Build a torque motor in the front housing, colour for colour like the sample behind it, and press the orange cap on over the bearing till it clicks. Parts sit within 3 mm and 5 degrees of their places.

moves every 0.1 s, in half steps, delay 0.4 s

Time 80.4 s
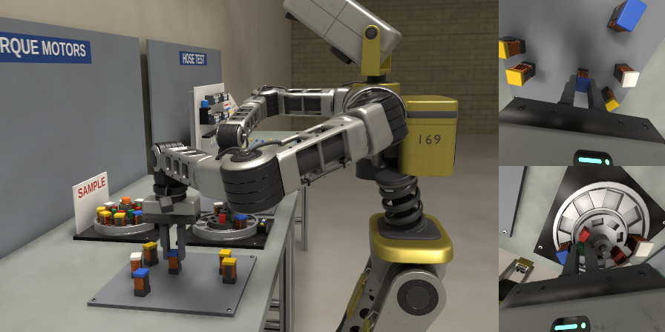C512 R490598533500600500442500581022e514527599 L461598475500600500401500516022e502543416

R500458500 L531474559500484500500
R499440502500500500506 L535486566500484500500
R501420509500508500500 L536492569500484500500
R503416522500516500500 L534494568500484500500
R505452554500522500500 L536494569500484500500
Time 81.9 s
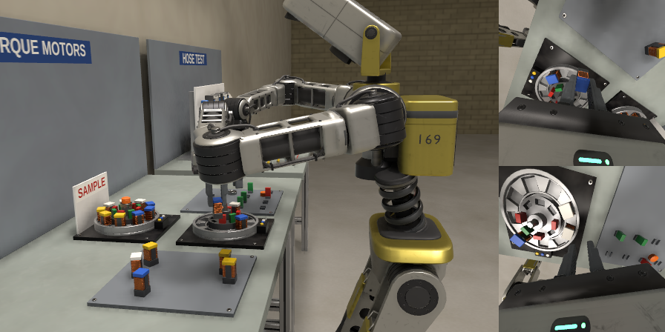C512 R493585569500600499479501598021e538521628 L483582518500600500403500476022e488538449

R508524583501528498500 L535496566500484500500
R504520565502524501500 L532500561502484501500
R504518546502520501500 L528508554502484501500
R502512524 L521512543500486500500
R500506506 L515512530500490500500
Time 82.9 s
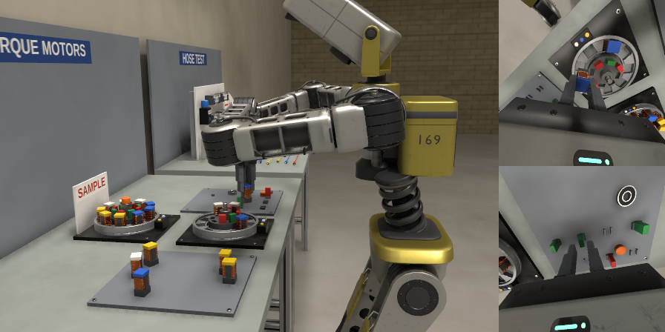C512 R496595604500600500517500598021e557525639 L499583548500600500413500450022e490538478

R500506500 L500510500
R500514500 L500522500
R500522500 L498534499500498500500
R502526501 L500538500
R502524501 L500536500
R500520500 L500530500
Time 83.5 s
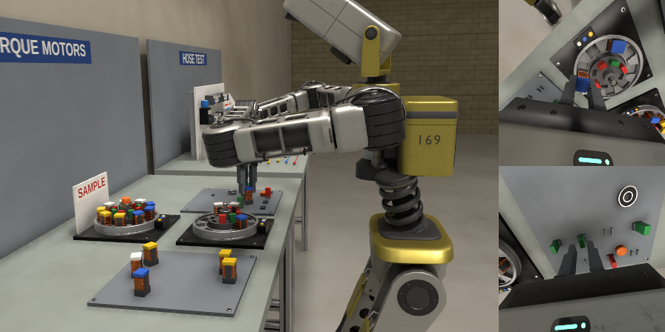C512 R496596604500600500517500598021e557526639 L499586549500600500413500450022e490540478

R500514500 L500524500
R500508500500500500479 L500518500
L500514500
L500512500
L500508500
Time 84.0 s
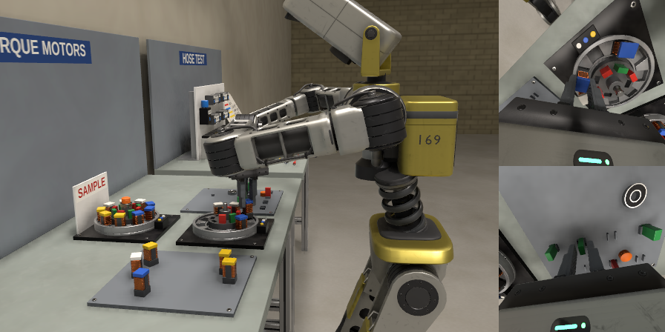C512 R496602604500600500517500598021e556528638 L499595549500600500414500450022e491544477

L500504500
L500502500
hold
hold
R500486500 L500502500500500500515
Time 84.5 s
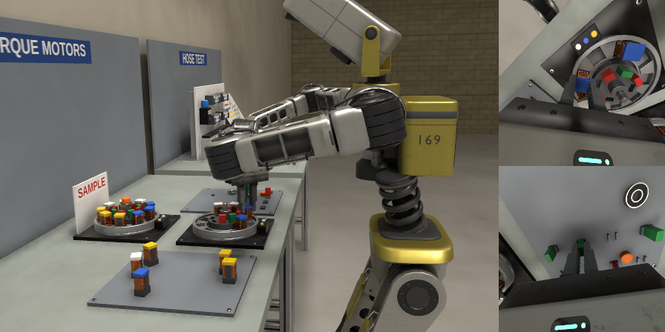C512 R496602604500600500517500598009e556528638 L499597549500600500414500449022e491545477

R500472500 L500502500500500500505
R500454500500504500500
R499446496500508500500 L500498500
R494444479500514500500 L500492500
R490454461501518498500 L500480500
R485468444501518498500 L499462497
R484482435500518500500e455484478 L499446491500502500506
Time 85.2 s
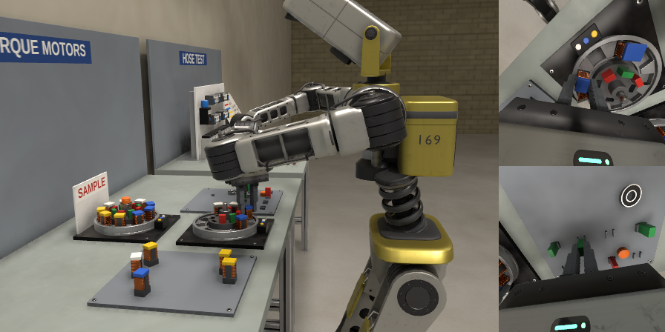C512 R496595604500600500519500598009e557525639 L499598549500600500414500449027e491545477

R481488432500518500500 L495450465500508500500
R481488430500518500500 L491464434500514500500
R481488430500520500500 L487482413500520500500
R483488431499520502500 L486498404498524499500
R483488431499518502500 L486506403499526497500
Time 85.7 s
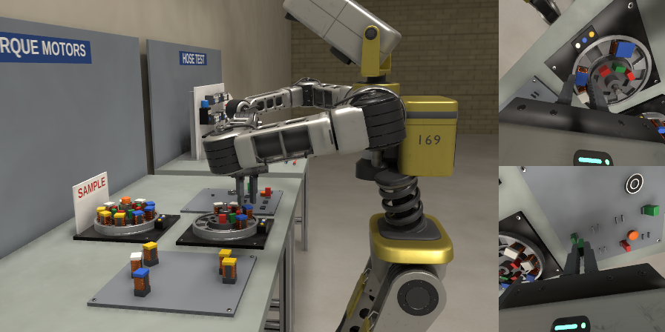C512 R492586591500600500535500594009e547521634 L499589547500600500413500451033e489541474

R481488430500518500500 L486508403501528498500
R481488430498518499500 L487506401500528500500
R483488431498518499500 L485506400498528499500
R482488433500518500500e457484452 L486506403498526499500
R482490433500518500500 L486506403498526499500
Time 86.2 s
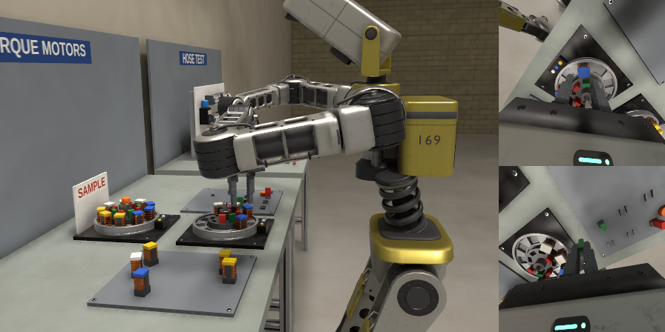C512 R487583572500600500551500586009e534520625 L495586523500600500405500470033e488540449

R481488430499518502500 L484506402500526500500
R481488430499518502500 L486506404500528500500
R481490430500520500500 L488508410500528500500
R482496435500520500500 L489512420498526499500
R486516447500518500500 L489516437498522499500
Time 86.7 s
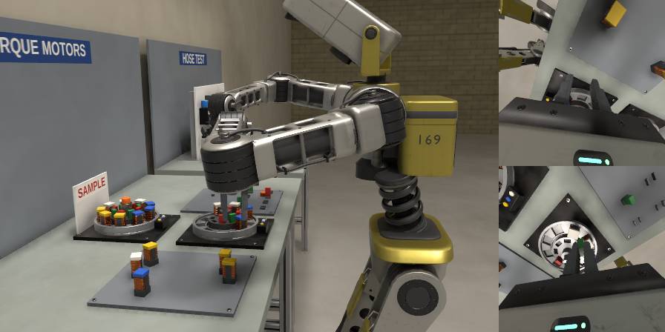C512 R482580554500600500565500576009e522517611 L491588496500600500400500495033e498539422

R489534463500518500500 L493516458500518500500
R494538479499516502500 L497512478500510500500
R497530489499512502500
R499518496 L500502500
R499508497
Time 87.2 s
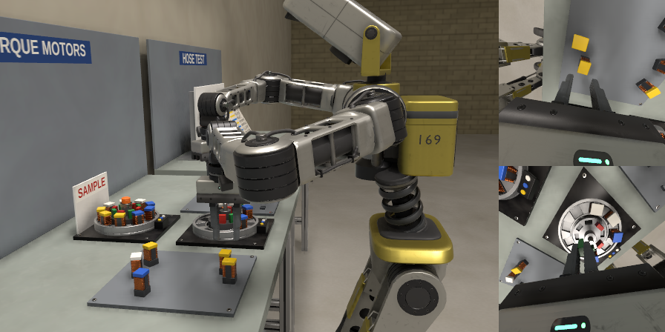C512 R478580537500600500577499563009e514518598 L488591475500600500402500518033e510537406

hold
hold
hold
R500508500 L500508500
R500516500 L500516500
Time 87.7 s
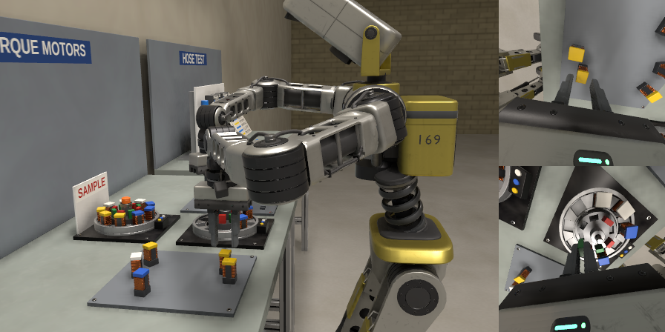C512 R477586535500600500582500558009e513520596 L488592474500600500402500520033e511537405

R500524500 L500522500
R500526500 L498524499
R500526500 L500524500
R500524500 L500520500
R500520500 L500514500
R500516500 L500508500500500500467
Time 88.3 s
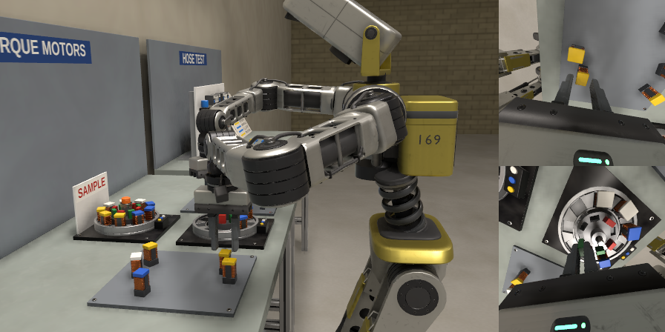C512 R477590535500600500582500558009e513523596 L488595474500600500402500520033e511539406

R500514500 L500504500
R500514500
R500512500
R500508500
hold
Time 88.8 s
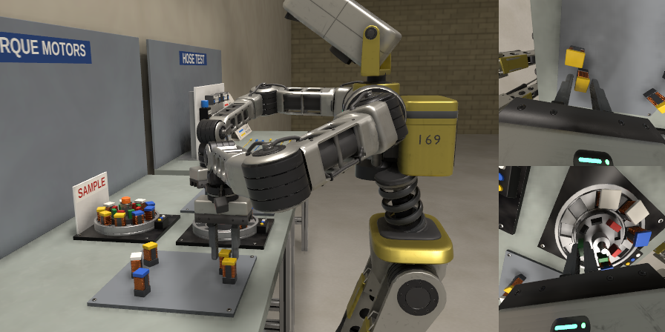C512 R477596535500600500582500558009e513525596 L488599474500600500402500520022e511540406

hold
R500502500500500500514 L500490500
R500502500500500500506 L500476500
L500458500499498502500
R500498500 L499448502500496500500
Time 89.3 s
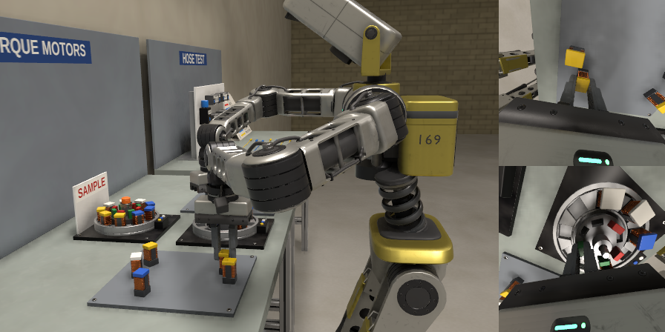C512 R477598535500600500582500558009e513526596 L488599474500600500402500520022e511540406

R500490500 L496446513500494500500
R500480500 L491450527500492500500
R499460502 L486466542500490500500
R501442503501498498506 L482482555500490500500
R502422507500492500500 L482492561500492500500
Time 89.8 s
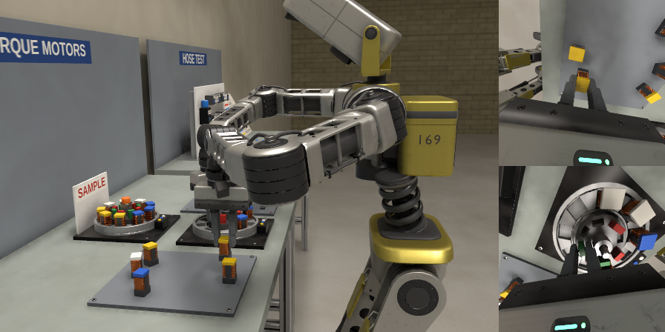C512 R477597535500600500582500558015e513526596 L487589475500600500402500518022e510537406

R505418516500484500500 L482494561500492500500
R514452547500474500500 L482494561500490500500
R523496577501468498500 L482494561500490500500
R527522596501468498500 L482494561499492502500
R527528596500468500500 L482492561499492502500
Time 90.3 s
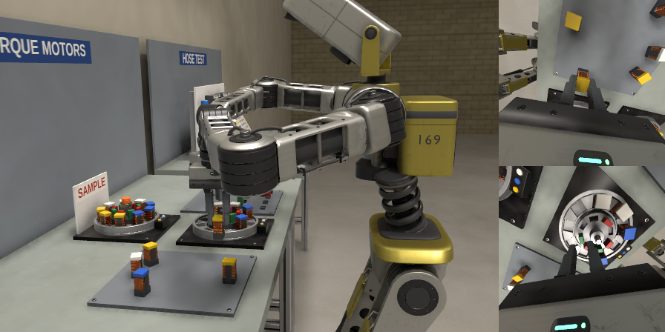C512 R478581537499600500578500563021e515518598 L483584489500600500400500509022e499537419

R528530594500466500500e556510572 L482492561502490501500e477490558
R528530594501466498500e558506566 L480494561502490501500
R528528594500466500500 L480494559500492500500
R528528592500466500500 L482494559500492500500
R526530587501468498500 L482494561500490500500
